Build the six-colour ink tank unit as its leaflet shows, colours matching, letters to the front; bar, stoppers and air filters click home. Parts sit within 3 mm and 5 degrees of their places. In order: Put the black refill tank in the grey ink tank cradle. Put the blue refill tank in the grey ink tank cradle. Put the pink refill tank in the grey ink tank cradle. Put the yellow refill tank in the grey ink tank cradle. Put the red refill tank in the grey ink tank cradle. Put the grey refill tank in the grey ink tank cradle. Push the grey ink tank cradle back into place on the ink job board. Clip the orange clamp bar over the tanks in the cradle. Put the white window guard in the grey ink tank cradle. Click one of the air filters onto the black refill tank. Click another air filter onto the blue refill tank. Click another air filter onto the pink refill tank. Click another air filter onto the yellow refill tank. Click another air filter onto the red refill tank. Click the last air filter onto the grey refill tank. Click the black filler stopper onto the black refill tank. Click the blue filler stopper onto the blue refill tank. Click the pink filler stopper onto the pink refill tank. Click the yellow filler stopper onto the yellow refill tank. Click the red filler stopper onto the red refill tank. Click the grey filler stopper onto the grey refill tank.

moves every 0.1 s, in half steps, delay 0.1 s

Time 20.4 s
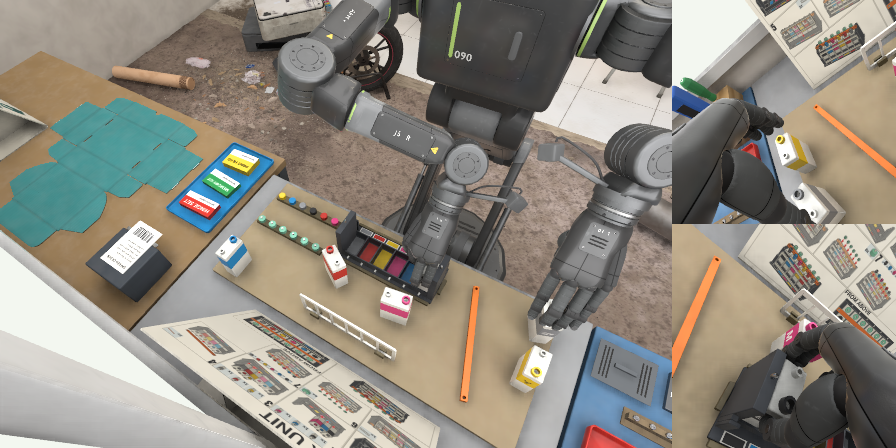C556 R533670337499600501446500416049t515515624i523578626m507578625r489543556l478542551e480600394 L573642313500600500554500584096t515512623i521394624m504394625r487393622l472396602e665594336

hold
R500502503t501509499i500496499m500495499
R500504503t499500500i500500501m500499500
Rt500499500i500501500m500501500
R500498503t500499500i500502500m500502500
R500476503t500498500i500502500m500502500
R497450503t500498500i500503500m500503500
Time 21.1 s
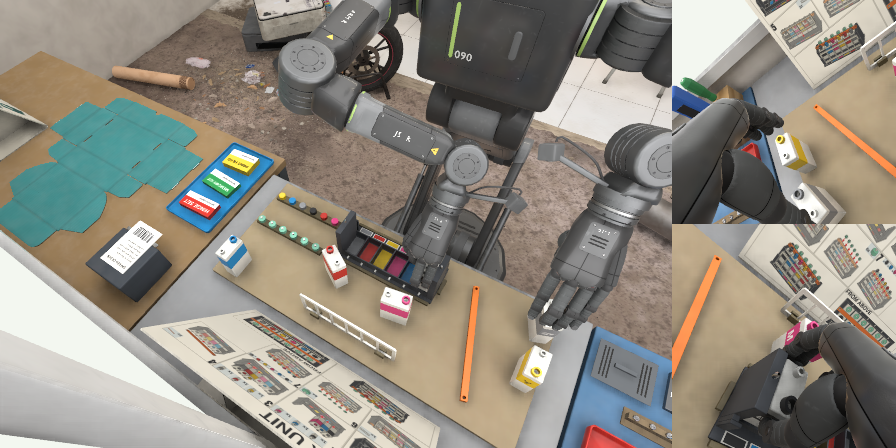C556 R533671337499600501446500416052t515513624i524580626m507580626r489543556l478542551e480600394 L573642313500600500554500584096t515512623i521394624m504394625r487393622l472396602e665594336

R487420504t500492500i500508500m500508500r500499504l501498502
R472410506t500489500i500512500m500512500l500499503e476442519
R432434512r500498507l501498505
R397472516l500499503
R377496522r500501503
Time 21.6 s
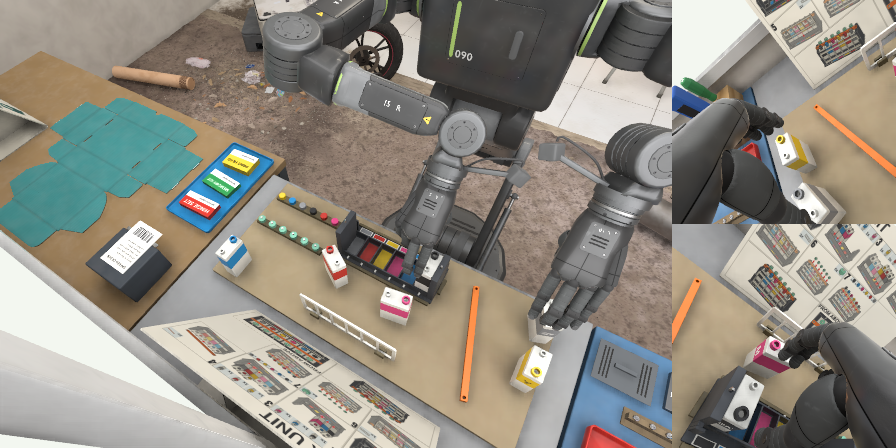C556 R527653337498600500446499416075t515502624i524592626m507592626r490541561l478540554e473590399 L573642313500600500554500584096t515512623i521394624m504394625r487393622l472396602e665594336

R373502521r500500502l500500502e427496580
R374504522r500500502e434496584
R376502521500502500500r500499502e440498587
R379502521l501500502e450506582
R377502519e457506581
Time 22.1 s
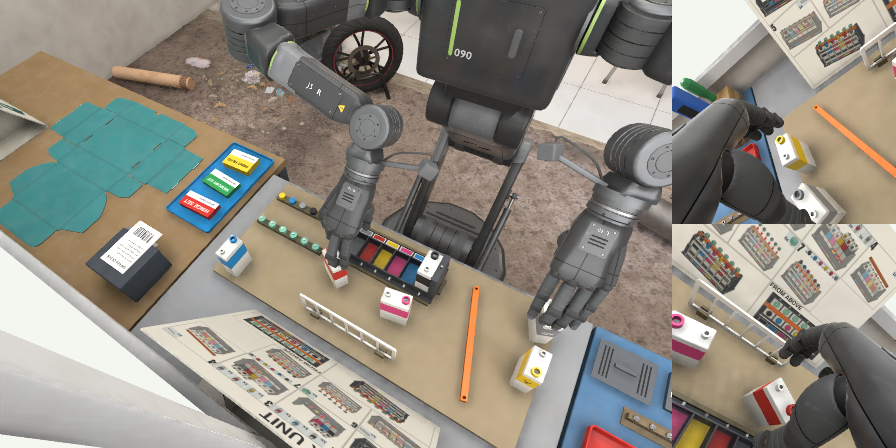C556 R494654342499600501446500416078t515500624i524594626m507593626r490541565l478540558e454589420 L572642313500600500554500584096t515512623i521394624m504394625r487393622l472396602e665593336

R377502519499500499500e464506579
R376502521l500499501e471502575
R374504522e477506569
R376502521e483506557
R379502521500502500500e488506550
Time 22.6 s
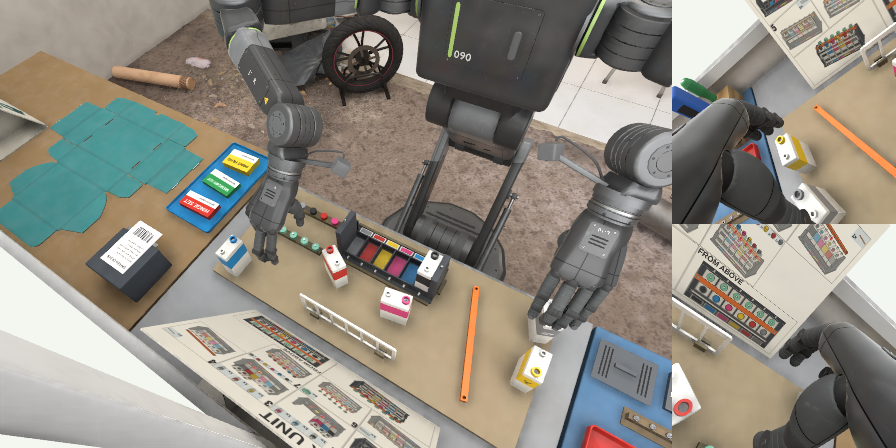C556 R461655347500600500446500416078t515500624i524594626m507593626r490540566l478539560e445591440 L572642313500600500554500584096t515512623i521394624m504394625r487393622l472396602e666594336

R380502519e492504537
R400512516e495508528
R425522513e497512514
R459524507
R487520504
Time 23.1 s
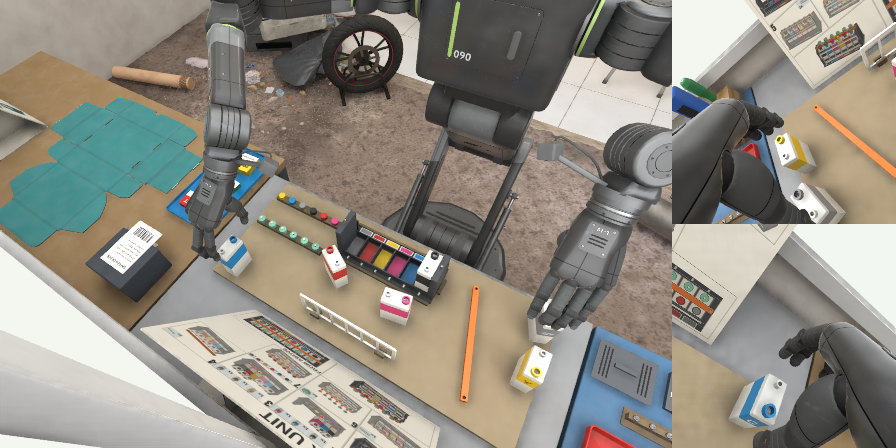C556 R433658351500600501445501416078t515500624i524594626m507593626r490540566l478539560e443593449 L572642313500600500554500584096t515512623i521394624m504394625r487393622l472396602e666594336

hold
hold
hold
R501498501
hold
hold
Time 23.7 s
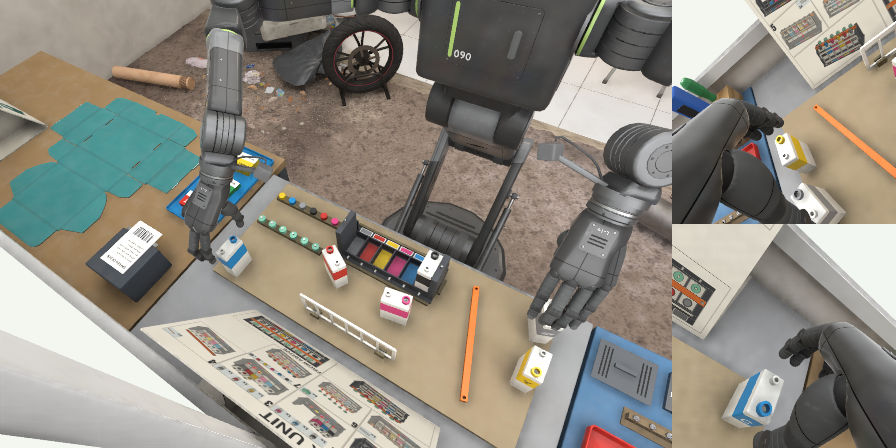C556 R431661352500600500445500417078t515500624i524594626m507593626r490540566l478539560e443594449 L572642313500600500554500584096t515512623i521394624m504394625r487393622l472396602e666594336

R503498500
hold
hold
R501498501
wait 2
R500512503t500506500i500496500m500495500
R500526503t500512500i500491500m500489500
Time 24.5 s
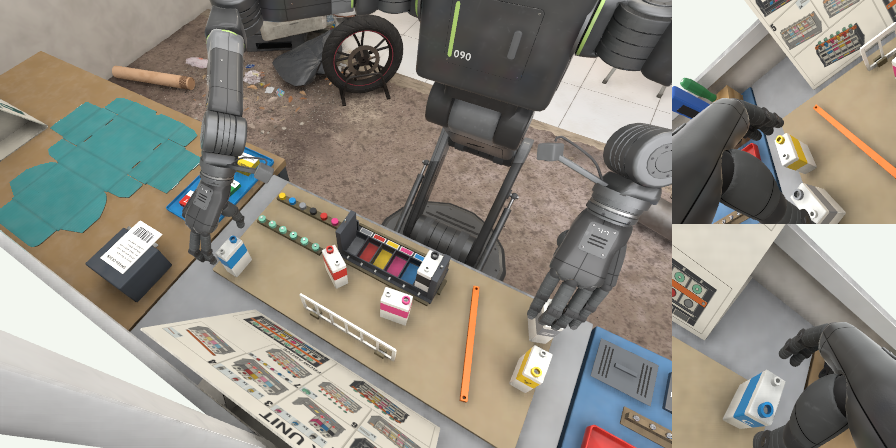C556 R432661351500600500445500416078t515500624i524594626m507593626r490540566l478539560e443594449 L572642313500600500554500584096t515512623i521394624m504394625r487393622l472396602e666594336

R500538503t500513500i500490500m500488500
R500540500t500511500i500490500m500489500
R500532500t500504500i500491500m500495500
R501518501t500498500i500496500m500496500
Rt501505500i500498499m499496499
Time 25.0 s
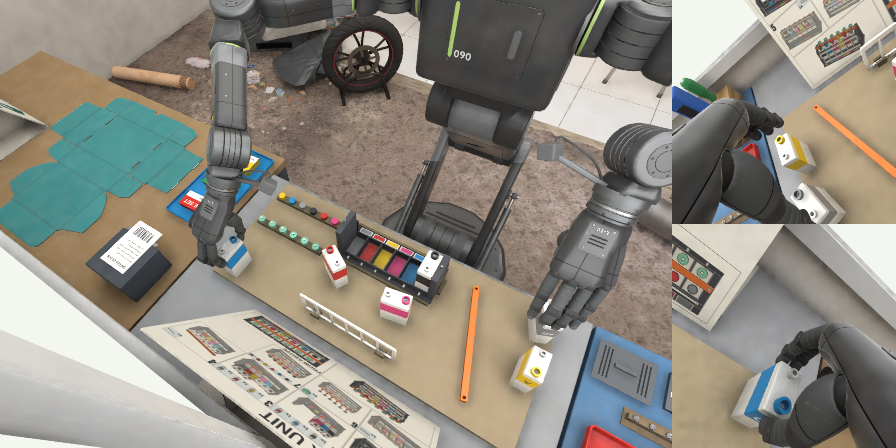C556 R432670351500600500445500416052t515513624i524580626m507580626r490540566l478539560e444598448 L572642313500600500554500584096t515512623i521394624m504394625r487393622l472396602e666594336

Rt502523496i499491498m499489497r500500498l501501498
R501500501t503539490i499483497m499483495r500500497
Rt503541488i499481497m500481494l501501497
R501494501t503535491i499482497m500481495r500500497
R501474501t502530493i498484498m500483496r500500497l501500498
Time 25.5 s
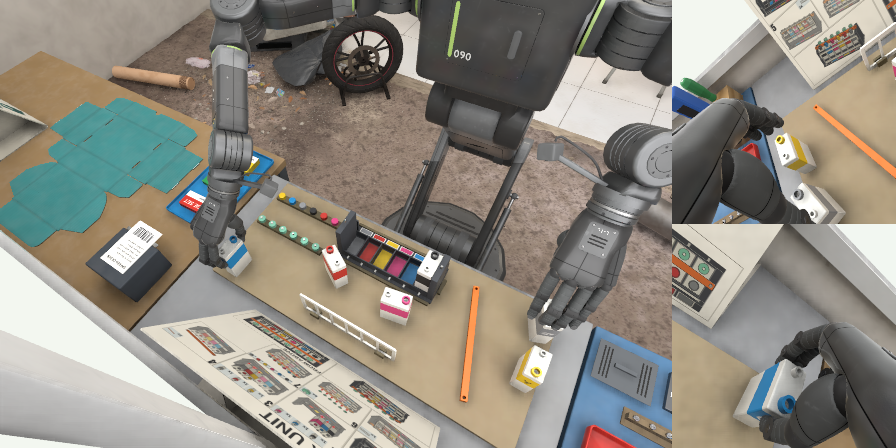C556 R432671351500600501445500416048t515516624i524578625m506578625r490540563l479540558e444599447 L572642313500600500554500584096t515512623i521394624m504394625r487393622l472396602e666594336

R499448501t502524495i498488498m499487497l500500498e499474507
R500418503t501518497i499492499m499490498r500500497l500500498e497464514
R506394503t501513498i500494499m499492498l500500498e499454516
R525394500500500500500t501510499i500496500m500494499r500501497l500501498e500456508
R552402493t500508499i500497499m500495499l500501498
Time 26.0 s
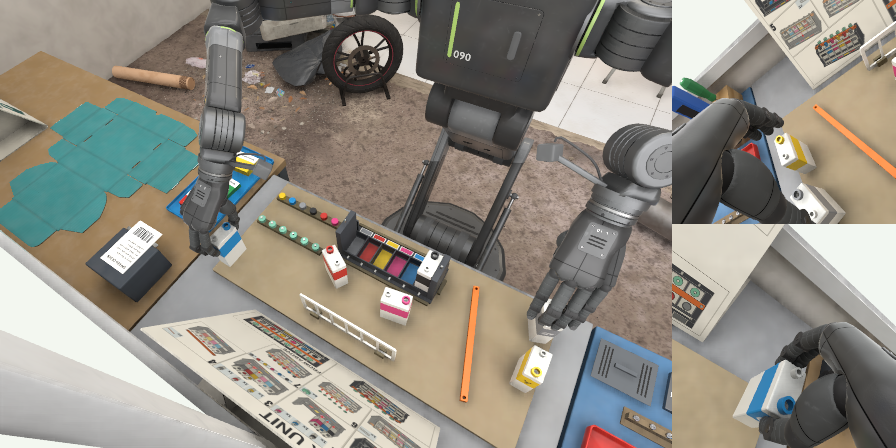C556 R432657352500600501445500417049t515514624i524578625m506578625r490540559l479540554e443592450 L572642313500600500554500584096t515512623i521394624m504394625r487393622l472396602e666594336

R586446492t500510499i500496500
R612476489t501515498i499494499m500492498r500501499l500501499
R624496488t501520497i499491499m500490498l500501499e510490459
R626498486t501521497m500489498r500501499e514484449
R626498486500498500500r500501499e517486443
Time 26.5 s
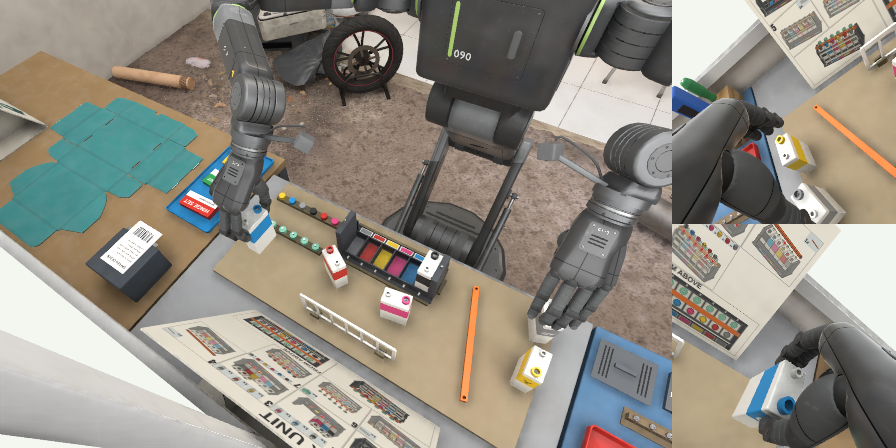C556 R455643349500600500445500417049t515514624i524578625m507578625r490542557l478542552e445586445 L572642313500600500554500584096t515512623i521394624m504394625r487393622l472396602e666594336

R624498488t501520497e522490435
R626498489t501518497m500490497e528488429
R626498489t501517497i499492499e538488419
R626498489t500516498i499493499m499491498e543494416
R627496488e553494412
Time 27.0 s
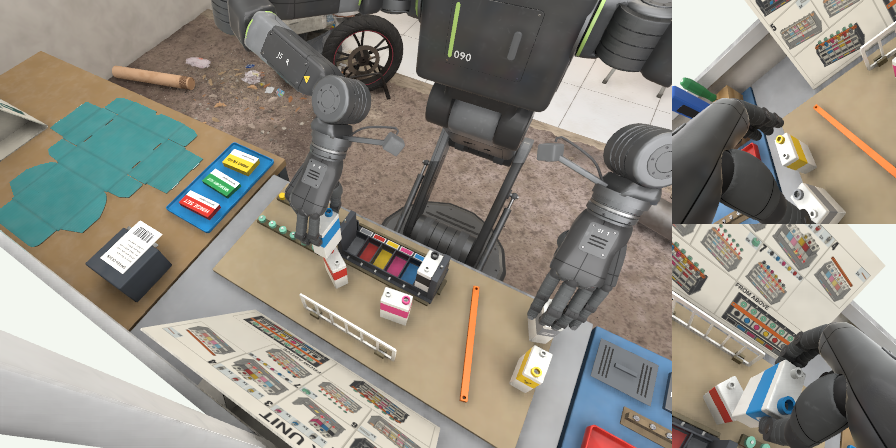C556 R484643346499600500446500416049t515514624i524578625m507578626r490542556l478542552e451583427 L572642313500600500554500584096t515512623i521394624m504394625r487393622l472396602e665594336

R623500489e557494416
R620498489t501518497m500491498e569492416
R606500492e566498427
R582502494e552500447
R551508497500498497500
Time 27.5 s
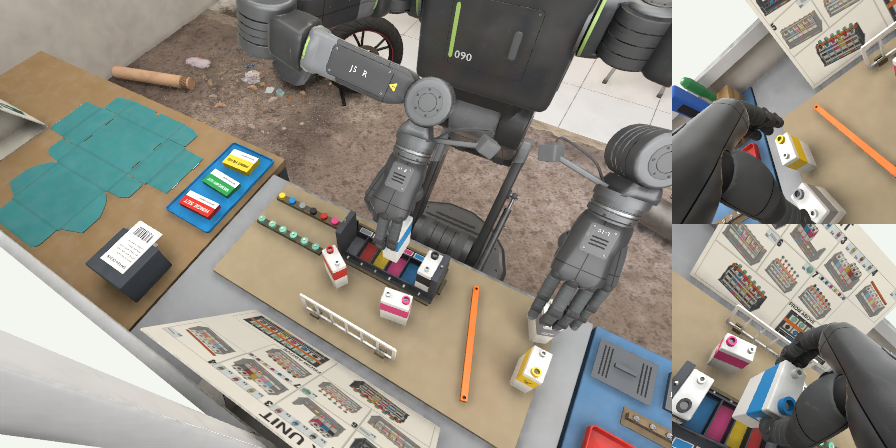C556 R519643342499600500446500416049t514514624i523578625m506578626r490542556l478542552e467581406 L573642313500600500554500584096t515512623i521394624m504394625r487393622l472396602e665594336

R523510500
R503506503
hold
hold
R501498501
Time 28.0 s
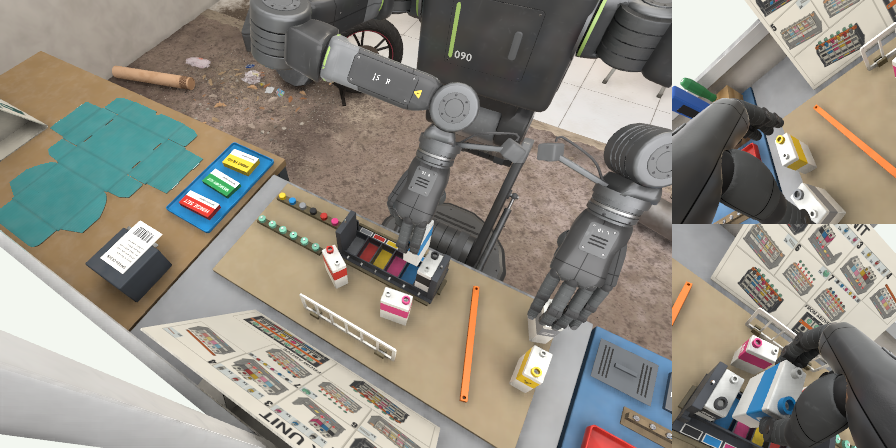C556 R526646341500600500446500416049t514514624i523578625m506578626r490542556l478542551e472582401 L572642313500600500554500584096t515512623i521394624m504394625r487393622l472396602e665594336

R501500501
R500512503500500503500
R497526503501500504500
R497546503
R499558501
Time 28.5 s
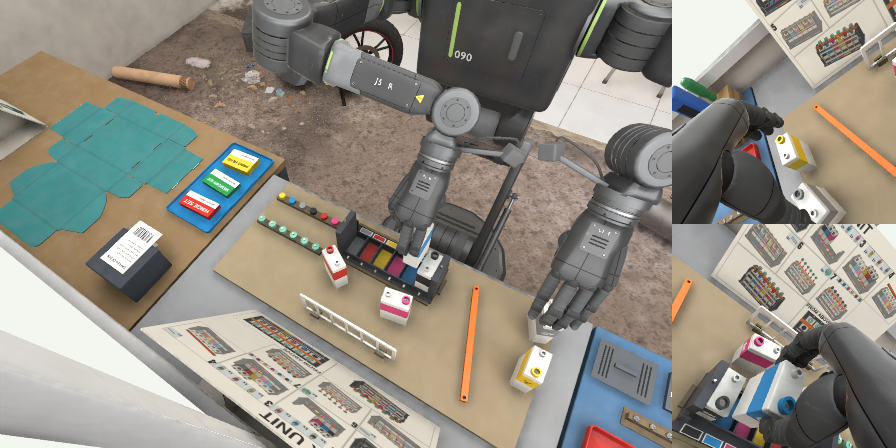C556 R526649341499600501446500416049t514514624i523578625m506578626r490542556l478542551e472584400 L573642313500600500554500584096t515512623i521394624m504394625r487393622l472396602e665594336

R500568503500498500500e507538490
R500572503e506538491
R497562503500500500500e507534493
R500548503
R500528503
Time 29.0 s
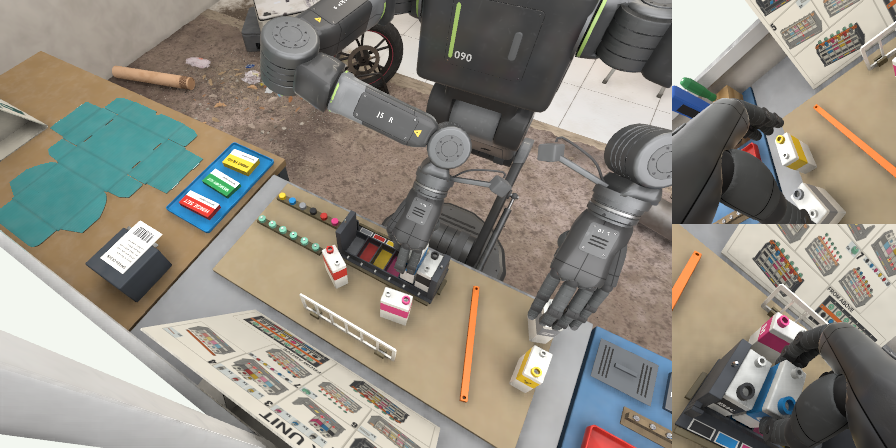C556 R526666341498600502447501415049t514514624i523578625m506578626r490542556l478542551e473594398 L573642313500600500554500584096t515512623i521394624m504394625r487393622l472396602e665594336

R500516503
hold
hold
hold
Lr500502500
Li501500500m501500500r500520501l501508504
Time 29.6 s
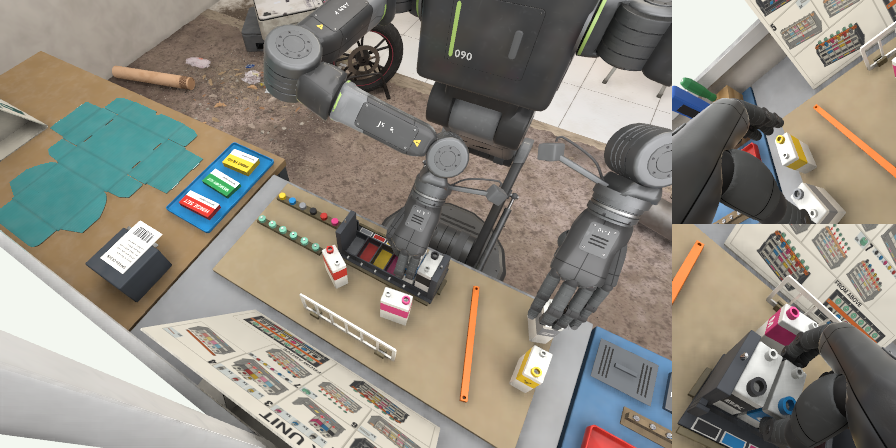C556 R526670341498600501447500415049t514514624i523578625m506578626r490542556l478542551e474596398 L573642313500600500554500584096t515512623i521394624m504394625r487393622l472396602e665594336

Li502500500r501552487l503537506
Li502500500m502500500r502562457l507561486
Lr502541447l506553460
Ll505526456
Lr501501488l500503474
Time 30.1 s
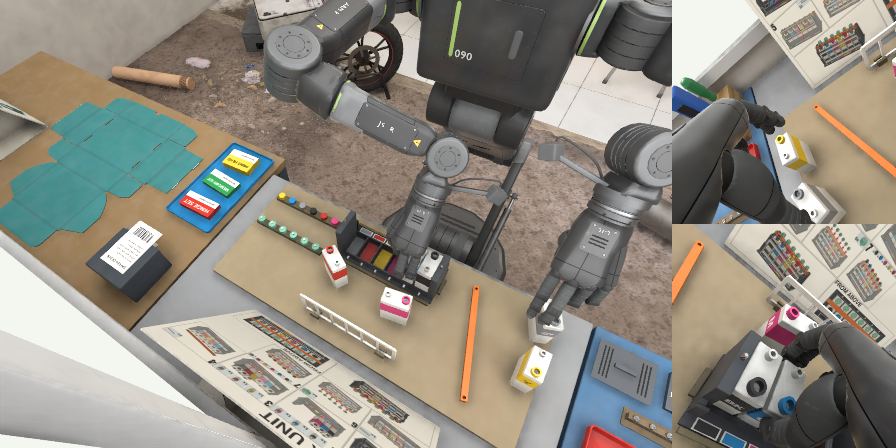C556 R526670341498600501447500415049t514514624i523578625m506578626r490542556l478542551e474596398 L573642313500600500554500584096t515512623i523394624m506394625r489460575l479461579e665594336

Lr500500498l500500492
Rt500513498i500494499m500493498 L497498503500502500500t500498501i501506501m500503500r500500497l500499495
R500502503t500505500i500498500m500497500 L482502504500512500500t500492501i501508501m500508500
R500504503t500499500i500501500m500501500 L463506506500524500500t500489501i500507501m500512500
Rt500499500i500502500m500501500 L441512509500540500500t500493501i500505500m500505500
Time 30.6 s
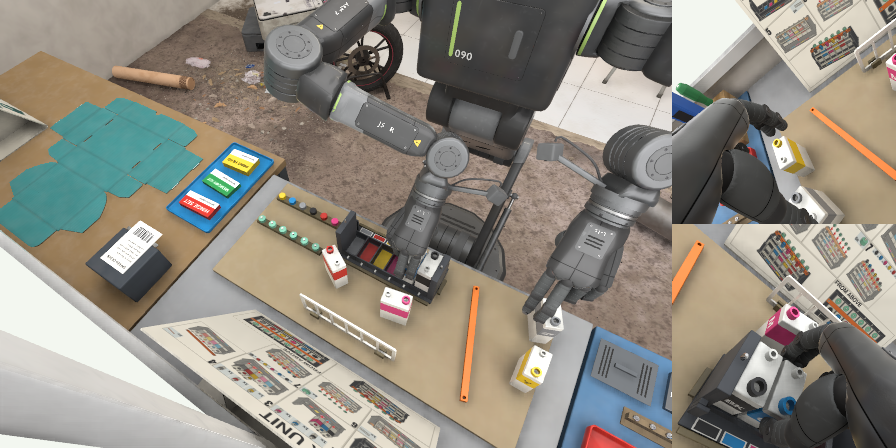C556 R526670341498600501447500415050t514513624i523579625m506578626r490542556l478542551e474596398 L570643314500600500558500581091t515507624i524402625m506399625r490460567l479461560e665594335

R500498503t500499500i500502500m500502500 L424516512500554500500t500495500i500505500m500505500
R499474501t500498500i500502500m500502500 L412520512500560500500t500490501i500505500m500504500r500500499l500500499
R497448503t501495500i500505500m500507500r500499501l500499501 L410520512500564500500t500499500i500501500m500502500
R490420510t501495500i500505500r500499504e487448513 L408520513499566501500t500492500i500504500m500505500
R478406517i500504500l501498503e475438526 L408518513499566501500t500503499i500499500m500499500l501500500
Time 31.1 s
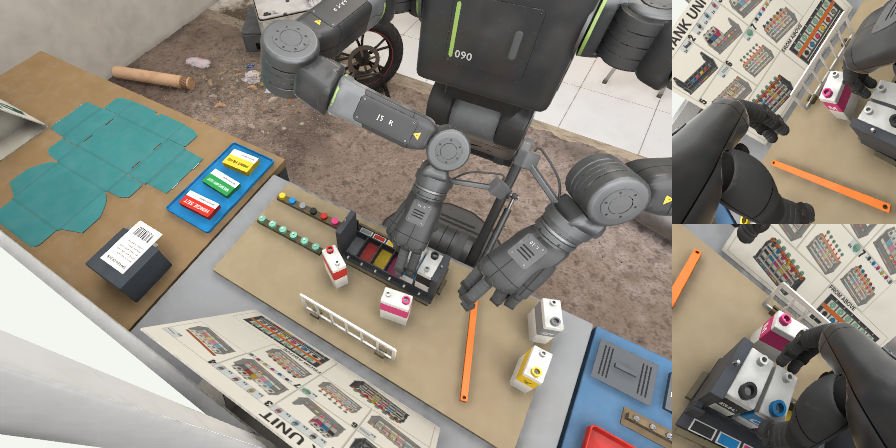C556 R526664341498600501447500415060t514509624i523583625m506584626r490542557l478541552e473594398 L550648316501600500591499542075t515497625i524407626m506407625r490460565l478461559e652596328

R445422539t500499500m500501500r500499507l501497504e448450553 L408518513499564501500m500499500r500500501
R414452559l501499505e427470580 L405520513500566503500
R396472569r500499505e413482603 L405520513500566503500
R393480569499500499500l500501503e425486611 L410520512499562501500
R396482569l500500502 L428526510499552501500
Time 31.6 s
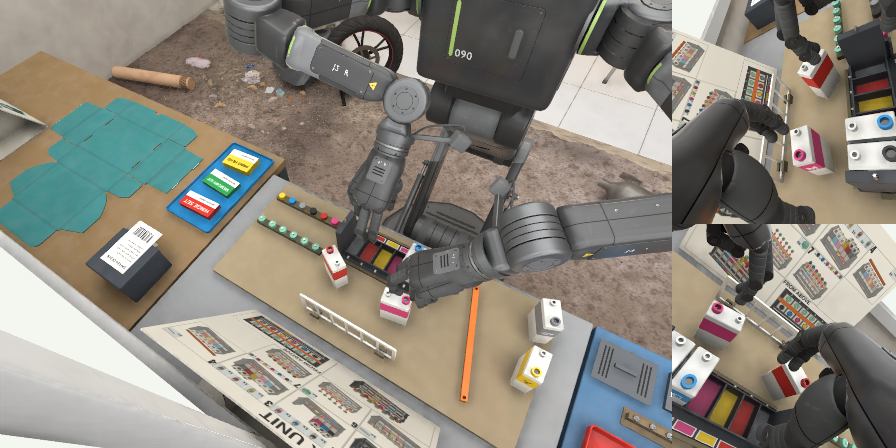C556 R507649353499600501447500415064t515507624i523586625m506587626r490540565l479539558e459583415 L525653319500600500599500484077t515499624i524407626m506407625r490460566l479460559e628599322

R397484570 L452536509500540500500
R397476570500500500500 L475524503499522501500
R397482570e463502643 L494520503
R399482569 L501510501
R402482566500500500500
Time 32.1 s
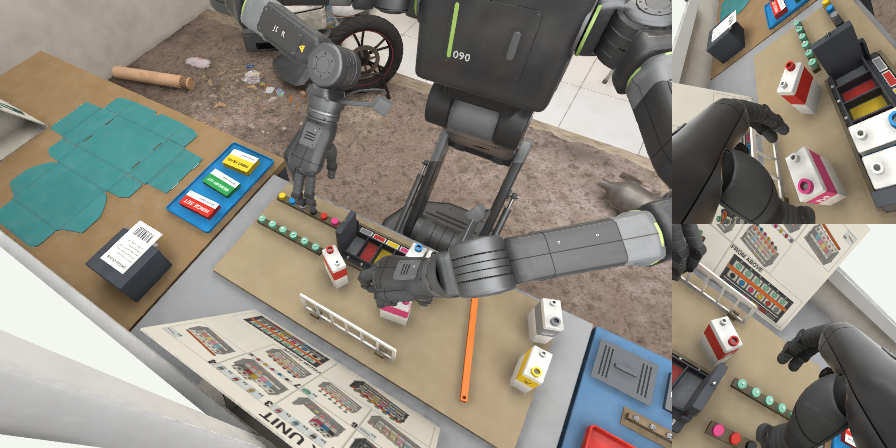C556 R482645369499600500447500415064t515507624i523586625m506587626r490540566l478539559e444583450 L516660320500600500592500461077t515499624i524407626m506407625r490460566l479460559e613607322

R410484557
R428486547
R454490530500500500500
R475494517
hold
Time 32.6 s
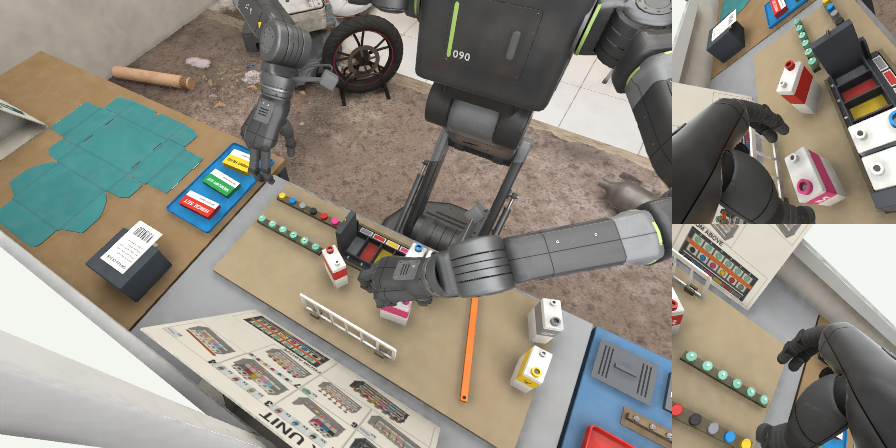C556 R460642383500600500447500415064t515507624i523586625m506587626r490540566l478539559e444588477 L515661320500600500592500462077t515499624i524407626m506407625r490460566l479460559e613607322

R500496503
hold
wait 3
L504498499
L507498499
R506496500
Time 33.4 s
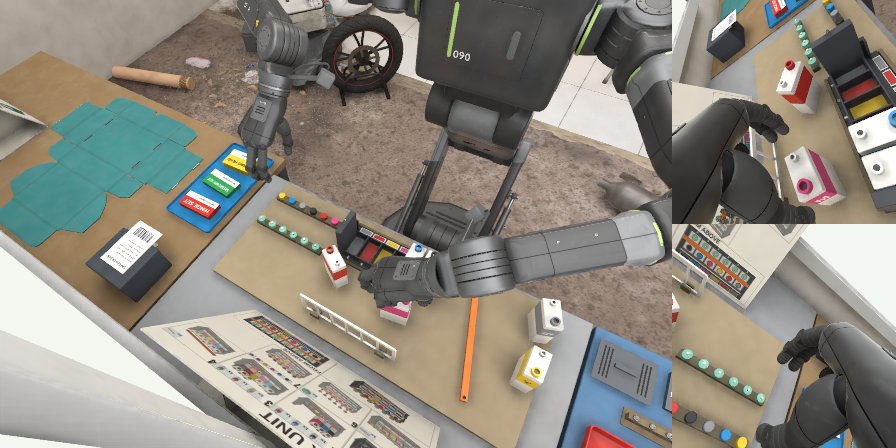C556 R459642384500600500447500415064t515507624i523586625m506587626r490540566l478539559e444588479 L516661320500600500592500461077t515499624i524407626m506407625r490460566l479460559e613607322

hold
R503496500
hold
L501506501t500493500i500505500m500506500
L500518503t500487500i500511500m500511500
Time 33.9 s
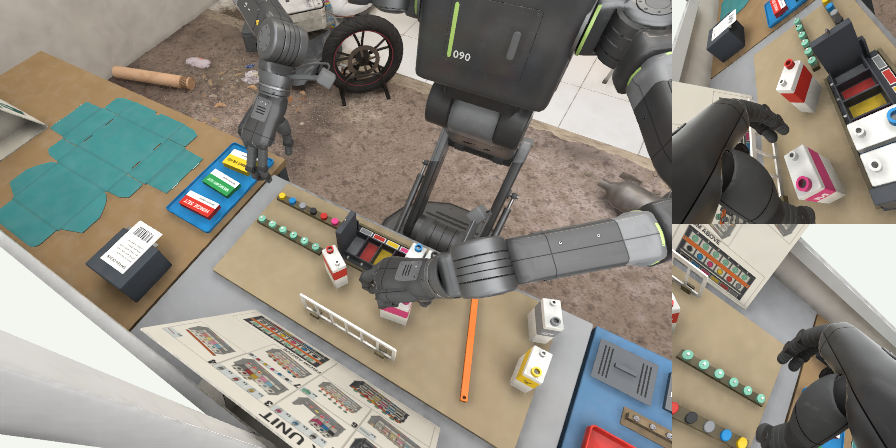C556 R460641384500600500447500415064t515507624i523586625m506587626r490540566l478539559e444588479 L516661320500600500592500462077t515499624i524407626m506407625r490460566l479460559e613607322

L500532503t500487500i500511500m500512500
L500542503t500495500i500511500m500511500e494516503
L501540501t500497500i500505500m500505500
L501528501t500501500i500500499m501500500
L503514503t501484498i499506499m500506498r500499498l500500499
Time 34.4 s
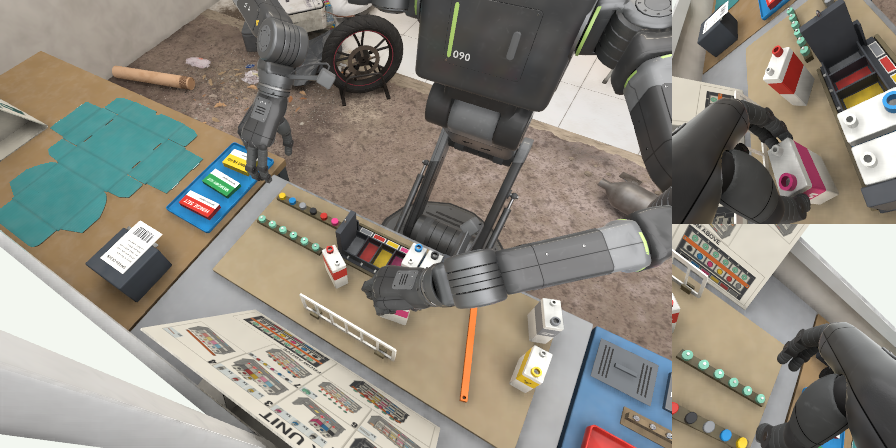C556 R460641384500600500447500415064t515507624i523586625m506587626r490540566l478539559e444588479 L515670320500600500592500462052t515488624i524421626m506421625r490460566l479460559e612610322

L504504501t502468493i499514498m500514496r500500497l500500497
Lt503458487i498520496m499520494r500500497
Lt503462489i498519497m499519495r500500497
Lt503464490i498520497r500500497l501499498
L501486501t503471494i499516498m500515497r500500497l501499498
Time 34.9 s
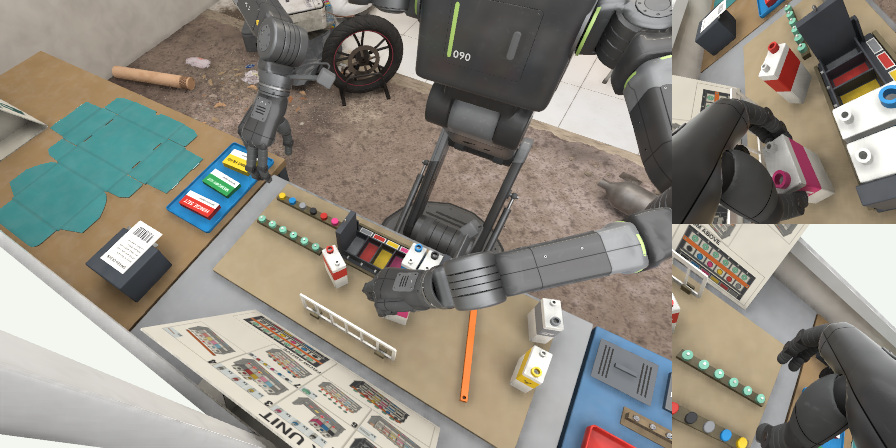C556 R460641384500600500447500415064t515507624i523586625m506587626r490540566l478539559e444588479 L516671320500600500592500462048t515484624i523421625m506421625r490460562l479460556e612612323

L501464501t502477496i500512499m500512498r500500497l500499498
L501434499t501483497i500509499m500509498r500499497l500500498
L503406500t501487498i500506499m500507498l500500498e508452494
L503392506500492500500t501491499i500505499m500505499r500499498l500499498e507440493
L504392516500478500500t501492499i500504499m500504499r500499498l500499498e517436494
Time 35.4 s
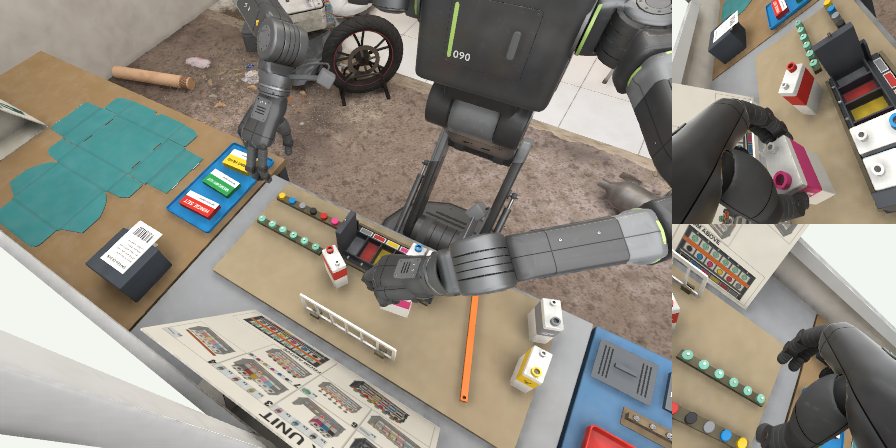C556 R460641384500600500447500415064t515507624i523586625m506587626r490540566l478539559e444588479 L516656320500600500593500462049t515486624i524421625m507422625r490459558l479459553e613606322

L507424527500460500500t501488499i499506500m500506499
L509460537500442500500t501481497i499509499m499509498r499499499
L507490544500434500500t501476496i499512499m499511498r499498499
L507498547500430500500i499511498e508484500
Re500494500 L507498547503430500500t501478496e492498500
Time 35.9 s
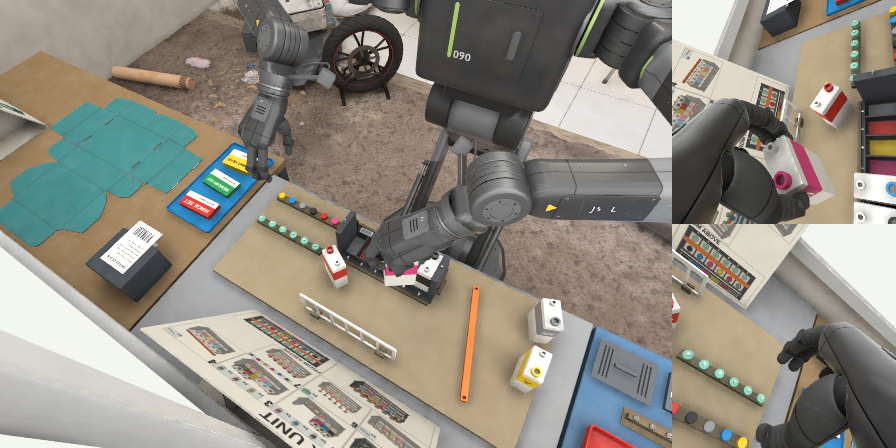C556 R460641384500600500447500415064t515507624i523586625m506587626r490540566l478539559e444588479 L517643328500600499600500506049t515485624i524422625m506422625r490457556l478458551e619592321

L507496547501428501500t502480497e473496502
L506494545500426500500t501481497i499509499m500510498
L507498547500426500500m500509498
L506500542500430500500t501482497
L506500537500440500500m500508498
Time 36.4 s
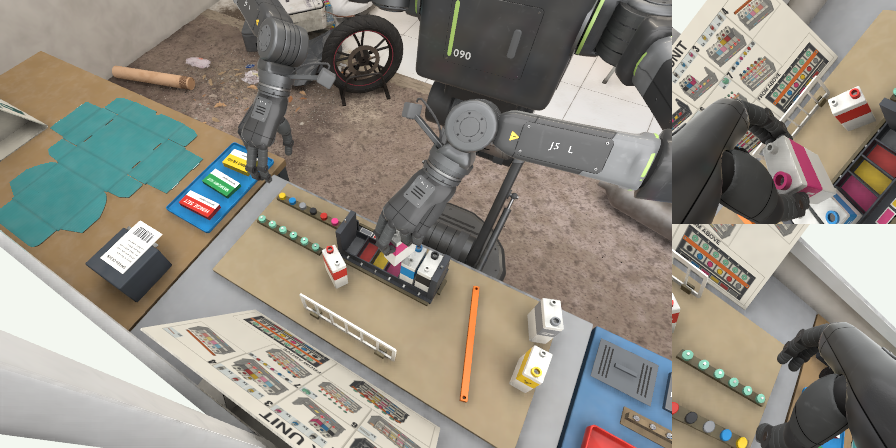C556 R460641384500600500447500415064t515507624i523586625m506587626r490540566l478539559e444587479 L518643341500600500576500565049t515486624i523422625m506422626r490457556l478458551e611591321

L506504528500454500500t501483498
L504510516500474500500i500508499
L504512507
L504506501500496497500
hold
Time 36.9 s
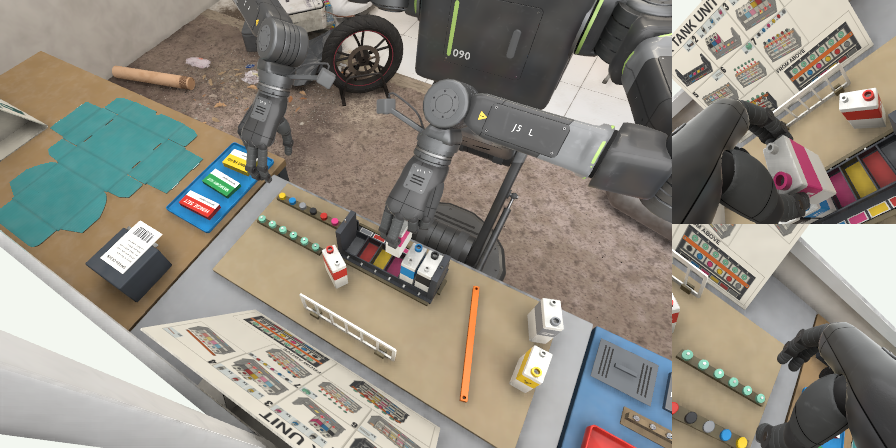C556 R460641384500600500447500415064t515507624i523586625m506587626r490540566l478539559e444587479 L519645345499600500554501584049t515486625i524422625m506422625r490457556l478458551e600592323

L501498501500500500500
Le500494500
hold
hold
L503510500
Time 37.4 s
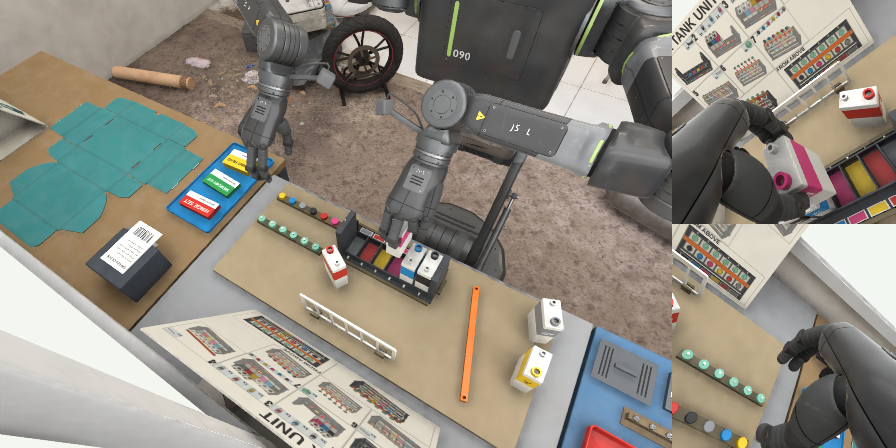C556 R460641384500600500447500415064t515507624i523586625m506587626r490540566l478539559e444587479 L519646346500600500554500584049t515486625i524422625m506422625r490457556l478458551e599591323

L503528500
L504546501500502500500
L504560501
L503568500e496536501
L503570500e494536503
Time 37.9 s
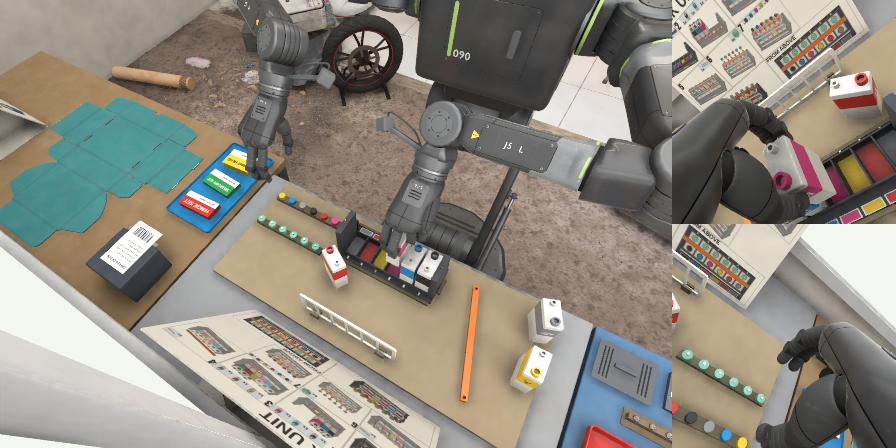C556 R460641384500600500447500415064t515507624i523586625m506587626r490540566l478539559e444587479 L519657346500600500555500584049t515486625i524422625m506422625r490457556l478458551e599597323

L501560501e494534503
L503546500e497528503
L503528500e499518501
L503514500e499510501
L503506500e499504501
